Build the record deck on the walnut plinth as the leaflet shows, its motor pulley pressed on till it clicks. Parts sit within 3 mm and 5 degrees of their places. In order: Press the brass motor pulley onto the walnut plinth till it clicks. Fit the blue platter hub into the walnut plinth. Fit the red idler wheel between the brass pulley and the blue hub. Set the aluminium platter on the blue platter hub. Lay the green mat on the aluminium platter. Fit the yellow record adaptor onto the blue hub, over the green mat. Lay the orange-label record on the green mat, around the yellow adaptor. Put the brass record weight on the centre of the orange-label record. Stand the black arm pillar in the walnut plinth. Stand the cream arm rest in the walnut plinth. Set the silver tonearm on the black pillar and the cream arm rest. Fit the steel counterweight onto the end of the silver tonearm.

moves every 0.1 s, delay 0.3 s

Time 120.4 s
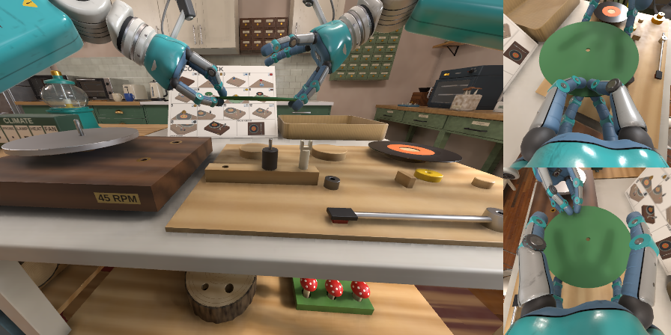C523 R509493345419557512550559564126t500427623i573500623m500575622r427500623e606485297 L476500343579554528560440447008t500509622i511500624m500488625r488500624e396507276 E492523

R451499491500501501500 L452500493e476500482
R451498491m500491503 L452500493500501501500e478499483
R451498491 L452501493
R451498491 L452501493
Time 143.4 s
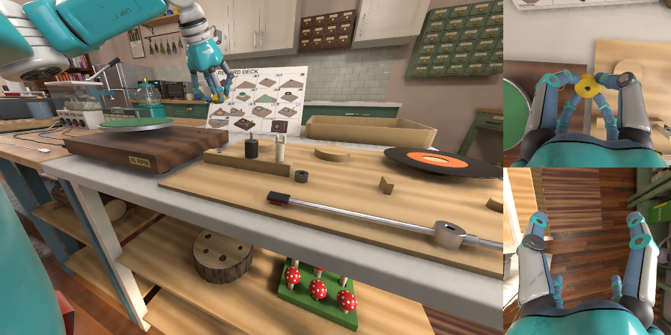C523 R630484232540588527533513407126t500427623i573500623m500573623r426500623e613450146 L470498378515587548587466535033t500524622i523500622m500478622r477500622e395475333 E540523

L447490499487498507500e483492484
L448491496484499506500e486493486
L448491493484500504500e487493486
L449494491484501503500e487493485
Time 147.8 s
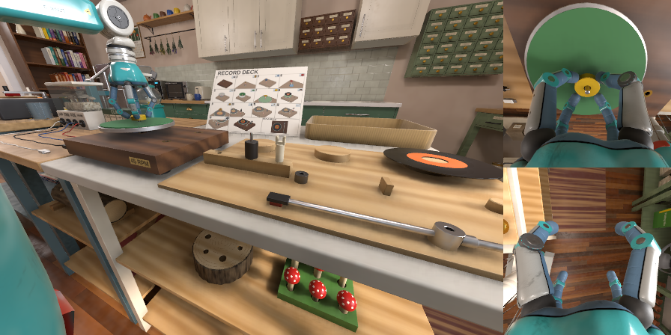C523 R629486237535589529539514409101t500442623i555500623m500557624r443500623e615451150 L417510381500600500590500544038t500526622i525500622m500475622r475500622e379464319 E540523

R499500503500498500500t500508500m500496500 L502492500
Rt500506500i485500498m500485498r515500498 Li501500500r499500500
Rt500500499i499500500m500498500r501500500 Lm500499500
Rt500504500i494500500m500494500r506500500
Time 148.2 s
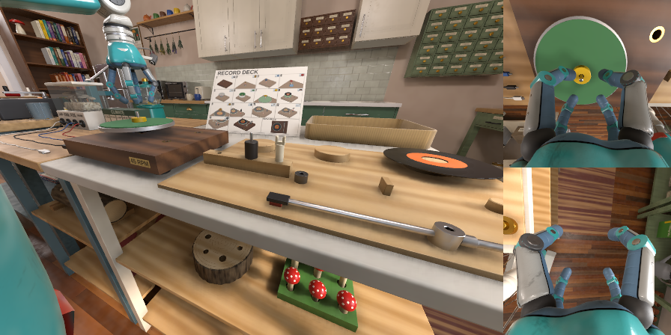C523 R628488244531590532547515413085t500449623i546500623m500548623r453500623e617453155 L420500381502600503592497539048t500531623i531500623m500470623r469500623e381461319 E540523

Rt500501500i506500501m500505501r494500501 Le500504501
Rm500504500 Le500511503
L500499500e501516505
Rr498500500 L501499500e502519506
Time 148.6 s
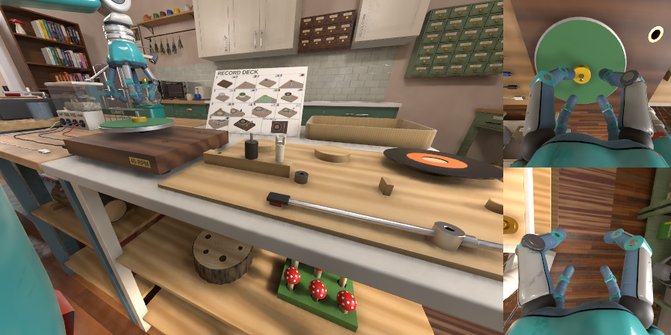C523 R628488244530590532547515413072t500455623i540500623m500540623r460500623e617454155 L420500381502600503592497539050t500531623i531500623m500469623r468500623e381462320 E540523

Le503523507
L501499500500501500500e504524507
Le506524508
Le508524508
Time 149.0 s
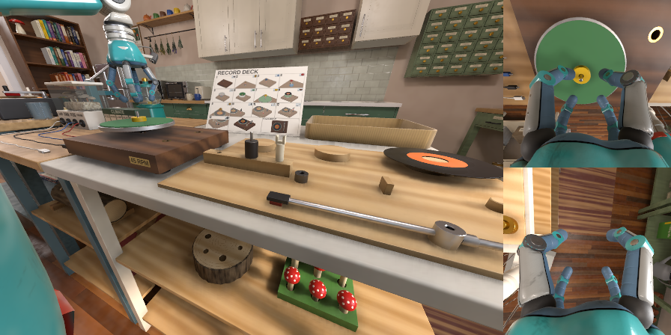C523 R628488244530590532547515413076t500455623i544500623m500544623r455500623e617453155 L420499381502600503592497539050t500531623i531500623m500469623r468500623e381467321 E540523

hold
hold
hold
hold
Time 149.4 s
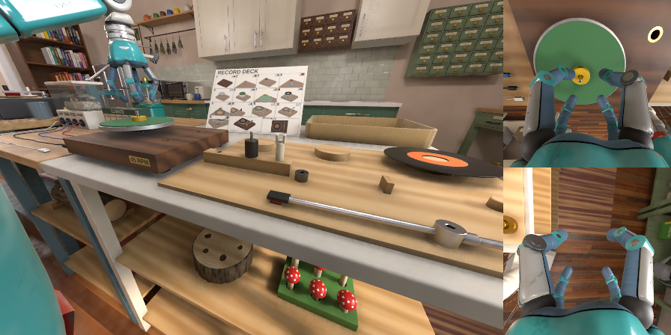C523 R628488244530590532547515413076t500455623i544500623m500545623r455500623e617453155 L420499381503600502592497539050t500531623i531500623m500469623r468500623e384478325 E540523

R499500503500499501500 L507499500501502499500e499496499
R498500505501498501500 L514499500502504498500e499489500
R498502508501497501500 L523500501504507498500e499486499
R497502511500496501500 L530501501507509498500e498481497
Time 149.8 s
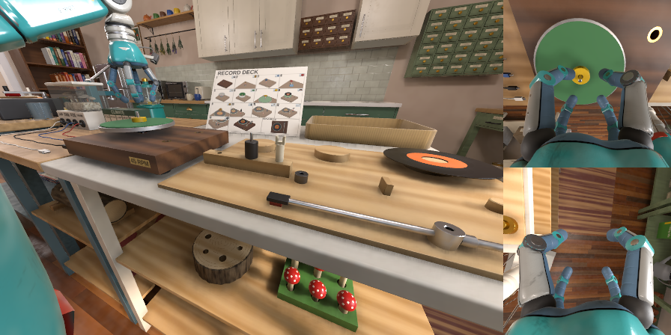C523 R628488244530590532547515413076t500455623i544500623m500545623r455500623e618454156 L421500381503600503592497539050t500531623i531500623m500469623r468500623e384478325 E540523

R497503514500494501500 L539502502511511497500e501481500
R496504516501493501500 L546503501513513498500e505490504
R495505519501492501500 L551502501515515498500e509495508
R495506522501492501500 L552502500517515499500
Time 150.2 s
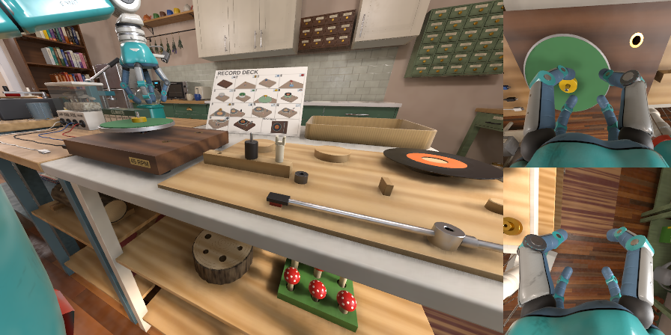C523 R627490248527590534552516416076t500455623i544500623m500545623r455500623e619455159 L432501382506599511596491527050t500531623i531500623m500469623r468500623e384470324 E540523

R494506525501491500500 L552502497518514501500
R493507526502490498500 L552502495518514502500
R493508527502490497500 L552503492515515501500
R493508527501490496500 L552503490510515501500
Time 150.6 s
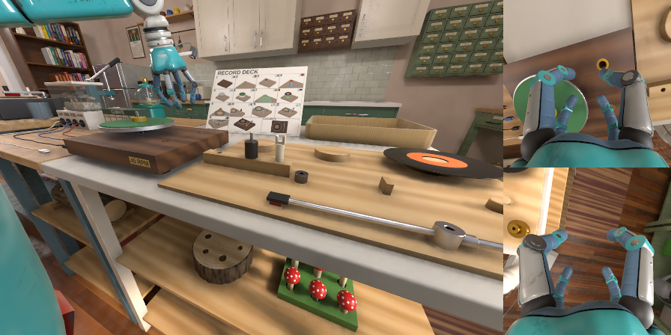C523 R625492257521590538561518423076t500455623i544500623m500545623r455500623e621458167 L454502382512594532599487503050t500531623i531500623m500469623r468500623e389469329 E540523

R493507528501490495500 L551502487506515501500
R493507528501491495500 L550501484503515501500
R493507527501491496500 L547501480502515501500
R493508527502490497500 L546502478501515500500
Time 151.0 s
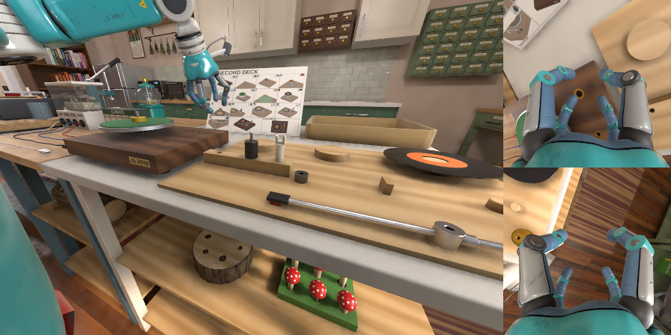C523 R622496268519589542572516432076t500455623i544500623m500545623r455500623e622461175 L475504379517587545598490481050t500531623i532500623m500469623r468500623e398476336 E540523

R493508527502489500500 L546502478501516500500
R493508527502489503500 L547502478501516500500
R493508527503488506500 L547502480502515500500e540514507
R493508527504487507500 L548502482502515500500
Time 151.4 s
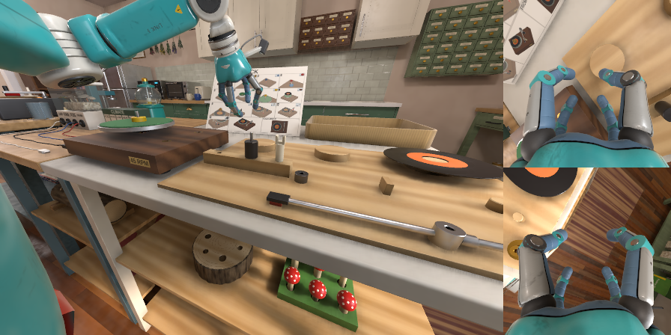C523 R619500283517587547583513446076t500455623i544500623m500545623r455500623e622466188 L499505370528586543590493457050t500531623i532500623m500469623r468500623e419484344 E540523

R493508526504487508500 L548502483498516498500
R492509525505488509500 L549502485494518496500
R492509524506488510500 L549502488490519493500
R492508523506488510500 L549503489486520490500
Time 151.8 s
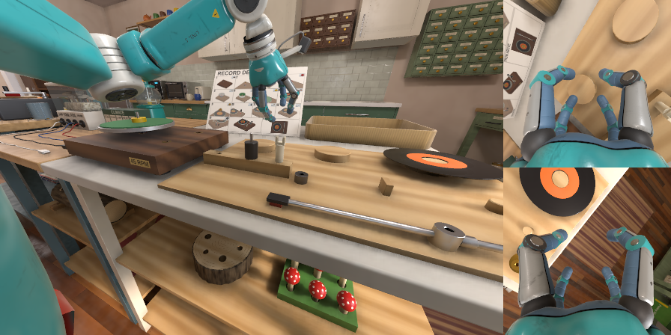C523 R616504294502586551590521461076t500455623i544500623m500545623r455500623e621470194 L518507362535586538579495439050t500531623i532500623m500469623r468500623e432488346 E540523

R492508520506489509500 L548503489485521487500
R493507518506491509500 L548505489485520485500
R494506514505492508500 L546506489486519483500
R494506512505493506500 L542508489488517482500
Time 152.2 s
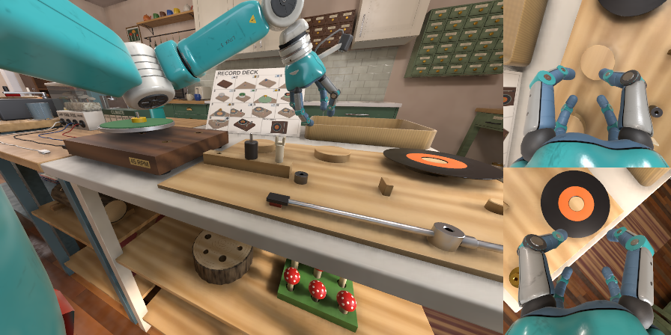C523 R612510306477579557591538483076t500455623i544500623m500545623r455500623e618480205 L543510355553584508554474420050t500531623i532500623m500469623r468500623e450494344 E540523

R494504510505495505500 L535510490491514484500
R494504508504496504500 L528510490493511486500
R495503506503496503500 L521507492496508489500
R497502504502497502500 L513506494498505492500
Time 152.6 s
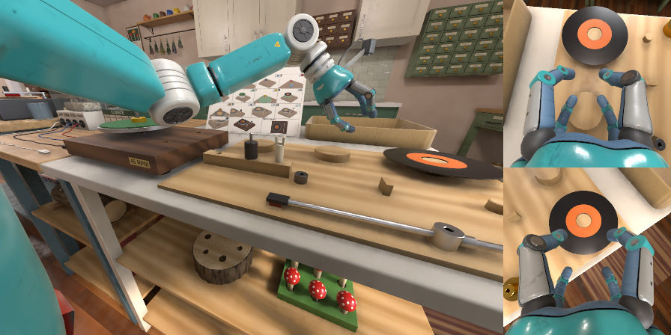C523 R609513313462571559587549497076t500455623i544500623m500545623r455500623e615485211 L563513349570567475521447418050t500531623i532500623m500469623r468500623e463501339 E540523

R498500502 L506502496
R499499500501500500500
hold
hold
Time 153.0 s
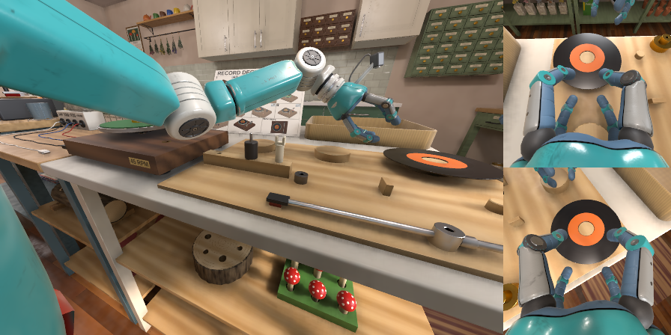C523 R608515315456567560585553503076t500455623i544500623m500545623r455500623e613487213 L571517346575555463504440420050t500531623i532500623m500469623r468500623e468505335 E540523

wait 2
Lt500491500i491500500m500508500r509500500
Lt500495499i494500499m500506499r506500499
Lt500484494i478500491m500522491r522500491
Lt500495500i495500500m500505500r505500500
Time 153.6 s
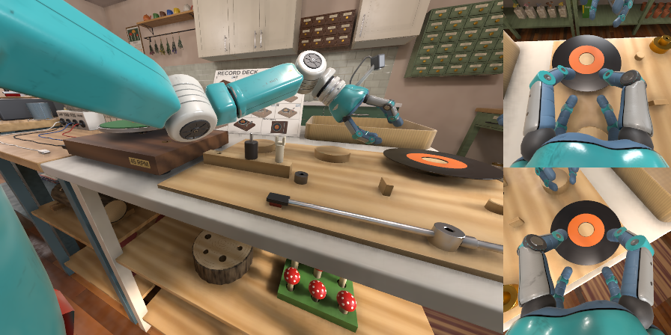C523 R607515315456567560585553503076t500455623i544500623m500545623r455500623e613487213 L571517346575555464504441420049t500531623i531500623m500469623r469500623e468505335 E540523

Li499500502r501500502
Lt500499501i498500501m500501501r502500501
Lt500484492i478500488m500522488r522500488
Lt500501501i501500501m500499501r499500501
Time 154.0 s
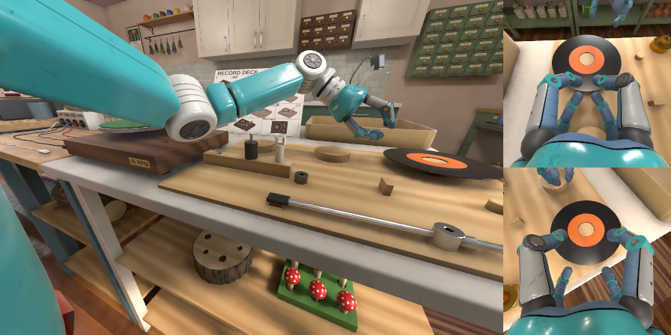C523 R607515315456567560585553503076t500455623i544500623m500545623r455500623e613487213 L571517346575555464504441420022t500519620i517500619m500483619r483500619e468505335 E540523

hold
Lt500509504
Li506500502r494500502
hold
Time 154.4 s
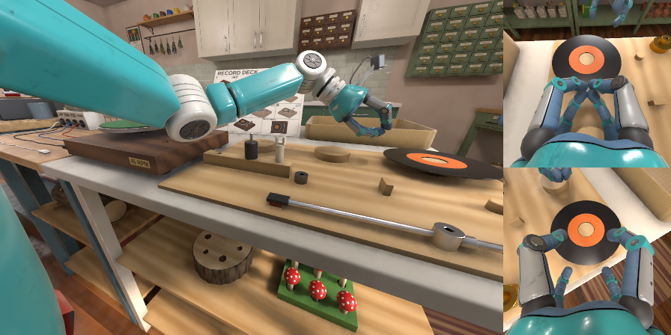C523 R608515315456567560585553503076t500455623i544500623m500545623r455500623e613487213 L571517346575555464504441420013t500515621i511500619m500488619r489500619e468505335 E540523

hold
R498506499 L503508499500500499500
R497515498 L505518499
R497520499 L504522498e505513492
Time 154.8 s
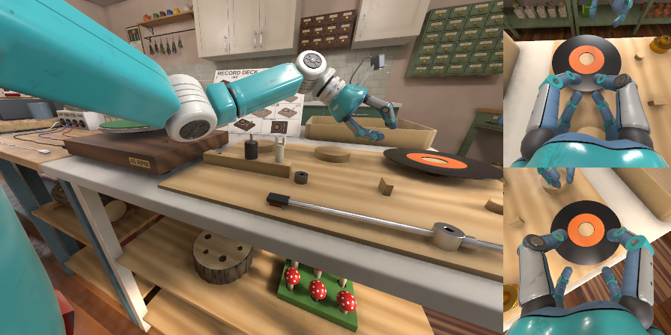C523 R608515315456567560585553503076t500455623i544500623m500545623r455500623e613487213 L571517346575555464504441420028t500520623i520500623m500480623r480500623e468505335 E540523

R498519501 L503520498
R498515502 L502517498
R497512502 L503513498
R497508502 L505507497
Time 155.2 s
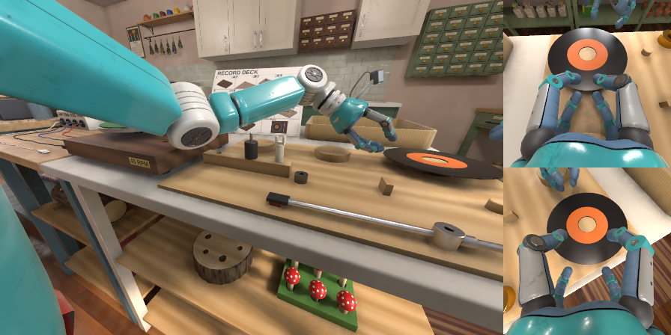C523 R607522316456567560585553503076t500455623i544500623m500545623r455500623e612491213 L573526345576554463504441420028t500520623i520500623m500479623r480500623e470509332 E540523

R496505504 L507502495
R495502505 L508500495
R495500506 L508499496
L505497497
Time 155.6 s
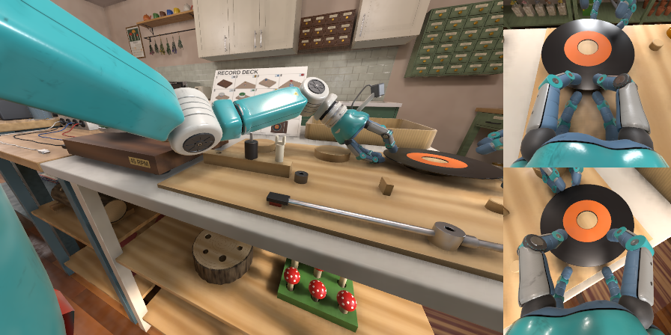C523 R605527317456567560585553503076t500455623i544500623m500545623r455500623e611494214 L576530344576554463504441420028t500520623i520500623m500479623r480500623e472510331 E540523

hold
R499498499 L500498499
hold
Lt500496500i496500500m500504500r504500500
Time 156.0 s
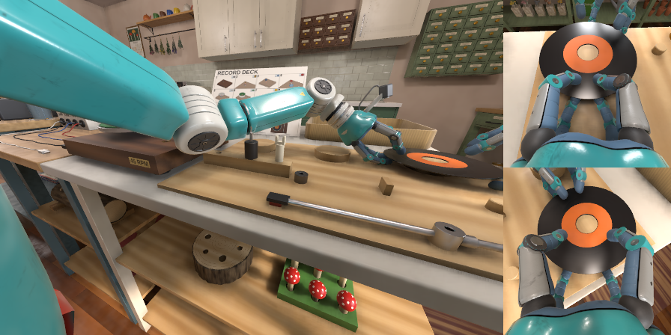C523 R604527319456567560585553503076t500455623i544500623m500545623r455500623e610494216 L578530343576554464504441420028t500520623i520500623m500479623r480500623e474510330 E540523

Lt500495500i495500500r505500500
Lt500495500i495500500m500505500
Lt500495500i495500500m500505500r505500500
Lt500495500i495500500m500505500r505500500
Lt500495500i495500500m500505500r505500500
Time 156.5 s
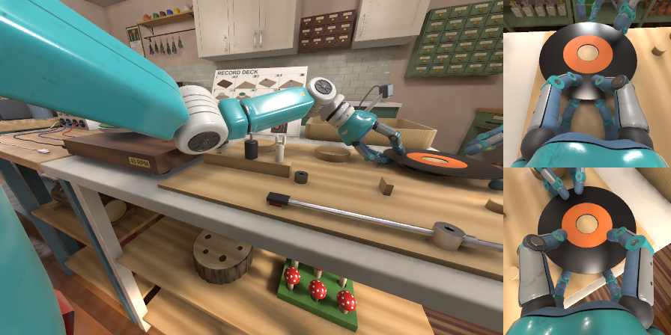C523 R604527319456567560585553503076t500455623i544500623m500545623r455500623e610494216 L578530343576554464504441420020t500516623i516500623m500483623r483500623e474510330 E540523

Lt500495500i495500500m500505500r505500500
Lt500495500i495500500m500505500r506500500
Lt500499500i498500499m500502499r502500499
Lt500497498i492500496m500508496r508500496
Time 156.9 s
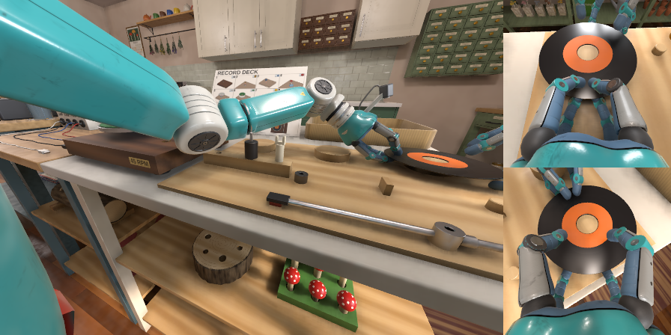C523 R604527319456567560585553503076t500455623i544500623m500545623r455500623e610494216 L578530343576554464504441420011t500511623i512500624m500487624r487500624e474510330 E540523

R499498500 Lt500497497r508500495
R497497502 L499498499i493500496m500507496r507500496
R496495504500500499500 L499497499
R497492502 L499494500
R498488500 L499489500
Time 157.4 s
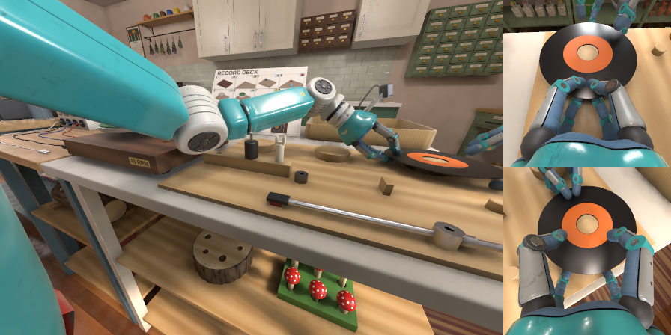C523 R604527319456567560585553503076t500455623i544500623m500545623r455500623e609493216 L578530343576554464504441420007t500509623i511500624m500488624r489500624e474510330 E540523

R499482499 L499482499
R498476500 L498477500500501500500
R494470501500501500500 L495471502
R490466502500502500500m500499500 L492466504500502501500
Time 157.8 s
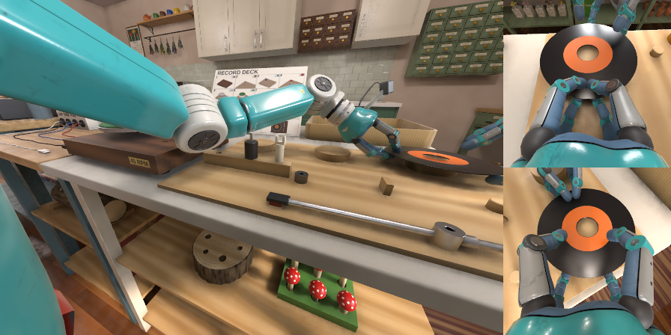C523 R603524320457567560585552503077t500455623i544500623m500545623r455500623e610491217 L578527343576554464504441420007t500509622i510500623m500488623r489500623e473508331 E540523

R484463505500502500500 L486464507500503501500
R479463508500502500500 L481464511501503500500
R475468509500502500500 L477469512501502500500
R475474509500502500500 L477474512500502500500
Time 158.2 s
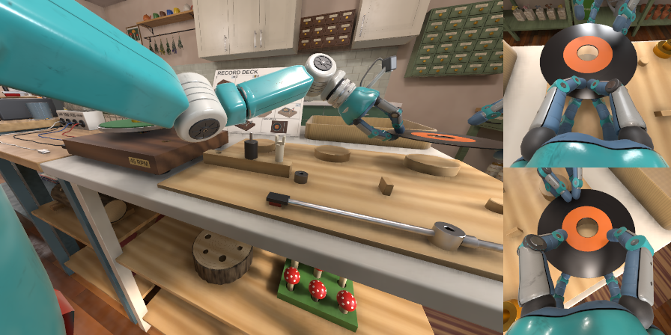C523 R601513321458567561585552502077t500455623i544500623m500545623r455500623e611486217 L576516344575554462502440420007t500509622i510500623m500488623r489500623e473504334 E540523

R477480509500502500500m500498500 L480481510500502500500
R480484508 L483485509500502500500
R485489505500501500500 L486490507
R490492503 L490493504
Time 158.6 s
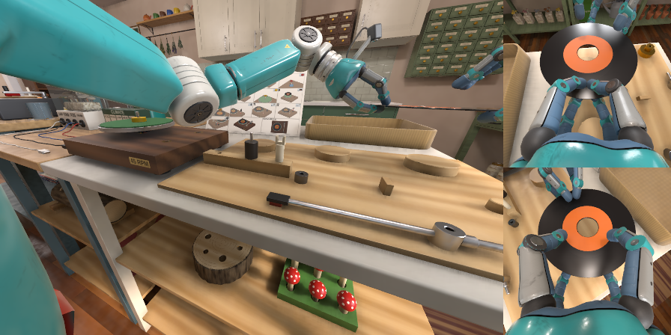C523 R592500325460567562585552499077t500455623i544500623m500545623r455500623e610479221 L567503349574554460499441420007t500509622i510500623m500488623r489500623e468497339 E540523

R494496502 L495496502
hold
R500498499 Lt500499499i494499497r507499496
hold
